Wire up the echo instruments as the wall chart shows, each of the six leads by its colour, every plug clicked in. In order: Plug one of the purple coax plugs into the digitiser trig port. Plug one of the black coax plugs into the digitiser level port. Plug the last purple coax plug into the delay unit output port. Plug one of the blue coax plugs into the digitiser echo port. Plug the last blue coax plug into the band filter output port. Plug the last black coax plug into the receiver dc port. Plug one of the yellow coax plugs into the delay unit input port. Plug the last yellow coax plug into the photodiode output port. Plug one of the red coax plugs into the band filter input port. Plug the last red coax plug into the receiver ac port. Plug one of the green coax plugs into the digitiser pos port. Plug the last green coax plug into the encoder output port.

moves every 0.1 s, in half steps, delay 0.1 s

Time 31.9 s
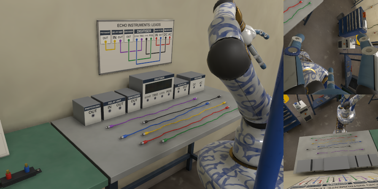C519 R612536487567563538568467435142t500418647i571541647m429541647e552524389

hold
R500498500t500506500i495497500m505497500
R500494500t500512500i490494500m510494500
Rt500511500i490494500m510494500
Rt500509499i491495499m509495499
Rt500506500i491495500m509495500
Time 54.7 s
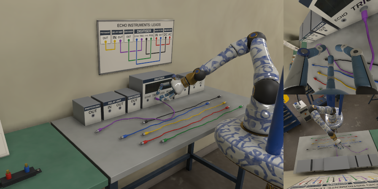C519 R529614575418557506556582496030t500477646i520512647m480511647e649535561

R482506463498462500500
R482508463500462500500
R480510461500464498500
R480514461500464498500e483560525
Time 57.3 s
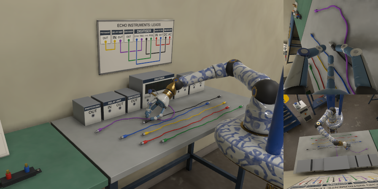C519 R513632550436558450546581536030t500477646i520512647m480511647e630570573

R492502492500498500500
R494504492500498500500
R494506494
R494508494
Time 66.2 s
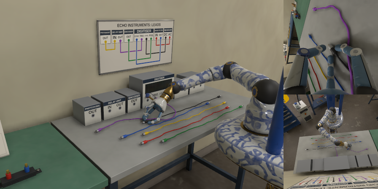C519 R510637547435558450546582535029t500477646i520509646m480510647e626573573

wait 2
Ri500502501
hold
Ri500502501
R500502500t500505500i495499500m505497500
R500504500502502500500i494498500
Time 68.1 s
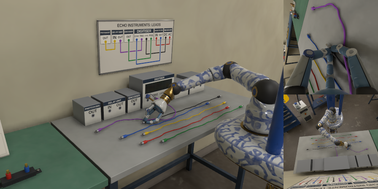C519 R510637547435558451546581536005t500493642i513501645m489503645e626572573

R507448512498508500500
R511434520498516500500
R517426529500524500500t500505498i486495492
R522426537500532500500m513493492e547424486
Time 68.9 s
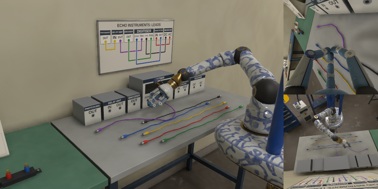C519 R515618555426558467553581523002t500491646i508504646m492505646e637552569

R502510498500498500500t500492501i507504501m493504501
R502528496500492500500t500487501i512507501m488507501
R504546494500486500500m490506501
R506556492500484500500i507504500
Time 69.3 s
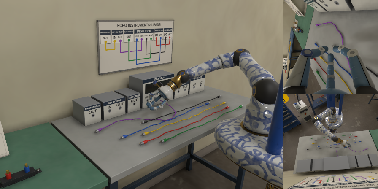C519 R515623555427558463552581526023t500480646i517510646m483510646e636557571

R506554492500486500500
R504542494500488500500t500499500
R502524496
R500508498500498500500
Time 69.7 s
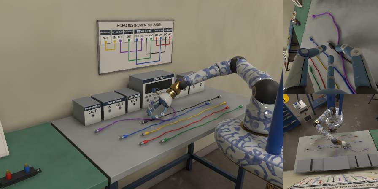C519 R516632553431558457549581531029t500477646i520511647m480511647e635566573

hold
hold
hold
R498500498
R496500494500498500500
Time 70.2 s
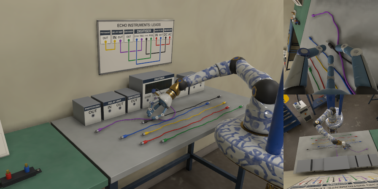C519 R516632553431558457549581531030t500477646i520512647m480511647e635566573

R494500492500496500500
R492498492500496500500
R492498492500496500500
R492500492500496500500
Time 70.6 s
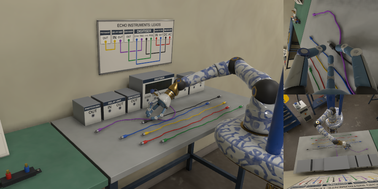C519 R514632551432558455548581532030t500477646i520512647m480511647e632566573

R492500492500496500500e494512500
R492500494e492510500
R492498494498496500500
R494500492
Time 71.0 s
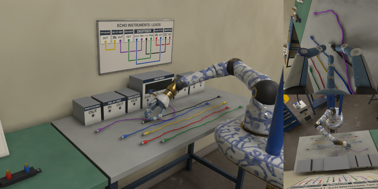C519 R512632550433558453547582533030t500477646i520512647m480511647e630568573

R494502492500498500500
R494502492500498500500
R492504494500498500500
R492506494
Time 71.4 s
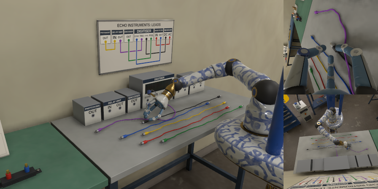C519 R511633548434558452547582534030t500477646i520512647m480511647e628569573

R494508494
R496508496
R496506496
R496506496
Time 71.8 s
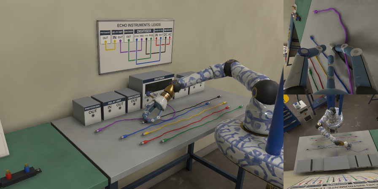C519 R510635547434558452547582534030t500477646i520512647m480511647e627570573

R496508496
R498508498
R500508500
R500508500
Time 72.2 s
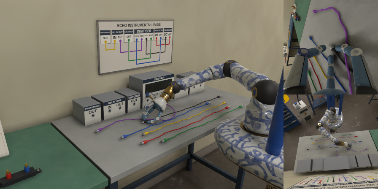C519 R509636547434558452547582534030t500477646i520511647m480511647e626571573

R500508500
R500508500
R500500500
Ri500503501
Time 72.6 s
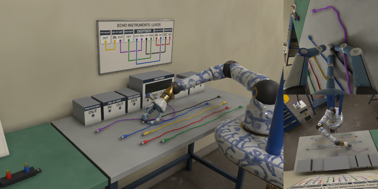C519 R509637547434558452547582534029t500477646i520509646m481510647e626571573

hold
R500500498i500503501
hold
Ri500503500
Rt500502500i497500500m503499500
R500504498500498500500t500504500i495498500m505497500
R500506498t500504500
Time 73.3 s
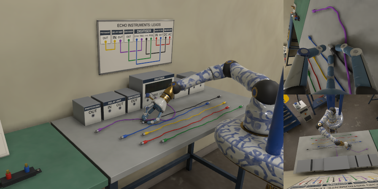C519 R509637547434558452547582534028t500478646i520510647m482511647e626571573

R500508498t500504501i494498500m505497500
R500510500t500504501i494499500m505498500
Rt500505500i494499500m505498500
Rt500506500i493500500m505499500
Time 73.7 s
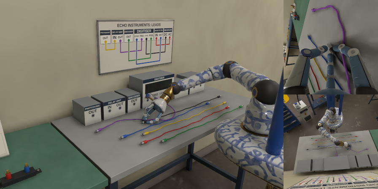C519 R509638547434558452547582534015t500483647i516505647m487505647e626572573

Rt500506500i495502500m501501500
Rt500503499i492501498m505499498
R498504496t500507496i486497494m512496495
Rm512495495
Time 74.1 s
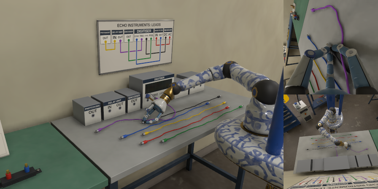C519 R509638547434558452547582534009t500490646i514503647m488504647e626572573

Rt500507497i484496493m514495494
Rt500507497i483496492m515494492
hold
Rt500506497i484497493m514495493
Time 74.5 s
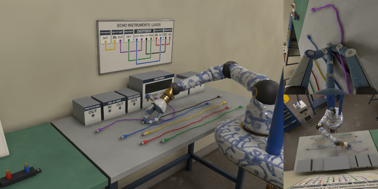C519 R509638547434558452547582534006t500492645i514502647m489503647e626572573

R500500500t500505497i485497493m513495493
hold
hold
hold
R500500500
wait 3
Ri486496493
Rt500503498i488497494m511497494
Rt500498500i494500497m505500497
Rt500493501i500504499m498504499
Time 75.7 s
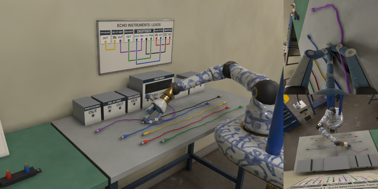C519 R509638547434558451547582534007t500491645i514502647m489503647e626572573

Rt500492502i502505500m496505500
Rt500492502i502506500m496506500
Rt500498501i501506501m498505501
R502500502t500494500i506509501m494508501
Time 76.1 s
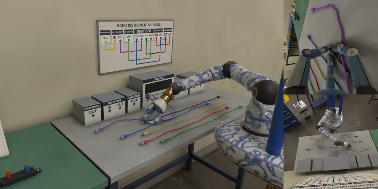C519 R509638547434558451546582534015t500483647i514504646m486506646e626572573

R504496504t500494500i508512501m491509501
R508490506i508513501m490510501
R510486508i507511501m492508501
R515484511i505508501m495506501
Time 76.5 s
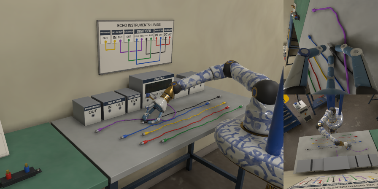C519 R510636548434558452547581534034t500477647i521514646m477515646e627570573

R521482515m501499500
R521484517i499498500m503496500
R519488513i497495500m504495500
R514490509i497494500
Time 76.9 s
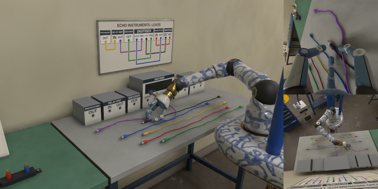C519 R515633551434558452547581534034t500477647i522516647m478513647e632568573

R510492508
R506496506
Ri499499500
hold
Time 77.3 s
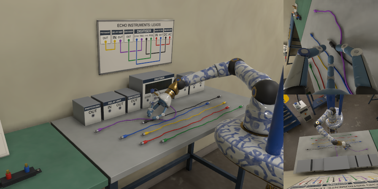C519 R516632552434558451547582534030t500477647i520512647m480512647e633568573

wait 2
R496500496500502500500
R492500494
R492500492500502500500
R492500492
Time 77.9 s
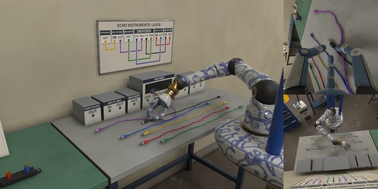C519 R515632551434558452547582534030t500477647i520512647m480512647e632567573

R492500492500502500500
R492500492
R492500492
R494500492500502500500
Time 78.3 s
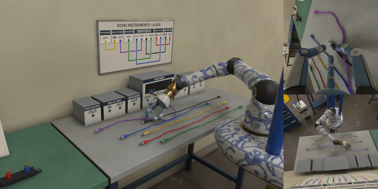C519 R513632550434558453547582533030t500477647i520512647m480512647e630567572

R494500494
R492502494500502502500
R492504494
R494504492500502500500
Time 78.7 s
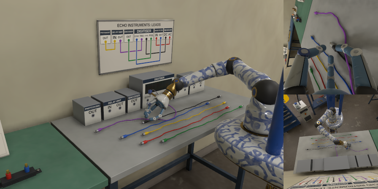C519 R512633548432557454547582533030t500477647i520512647m480512647e629567572

R494504494
R494506496
R494508496
R494508496
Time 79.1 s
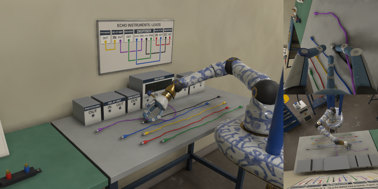C519 R510634547432558454548582532030t500477647i520512647m480512647e628567572

R494508496
R496508496e494510500
R498506496e496508500
R500506498e498506500
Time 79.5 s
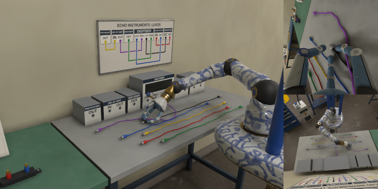C519 R509636546432558454548582532030t500477647i520512647m480512647e627569572

R500508500e502510502
R500508500
R500508500
R500500500
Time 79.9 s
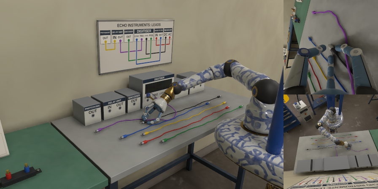C519 R509637547432557454548582532029t500477647i520510646m480511647e627570573

hold
Ri501503501
Ri501503501
hold
Ri501503500
Rt500501500i499502500m501500500
R500502498t500505500i495499500m505498500
R500504498i496499500
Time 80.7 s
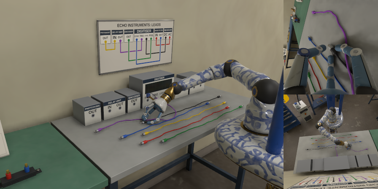C519 R509637546432558454548582532028t500478647i519510646m481511647e627570573

R500508498t500505500i495498500m504497500
R498510498t500505500i495499500m504497500
R498508498t500502500i497501500m501500500
Rt500504498i493499497m506498497
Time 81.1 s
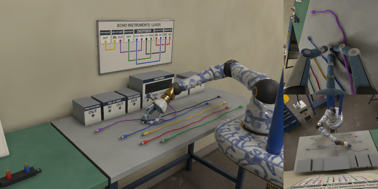C519 R509638547432558455548582533016t500484647i516506647m486507647e627570573

Rt500508496i488497494m511495494
Rt500512494i483494491m516492491
Rt500512494i482494490m517491490
R500502498i482495491
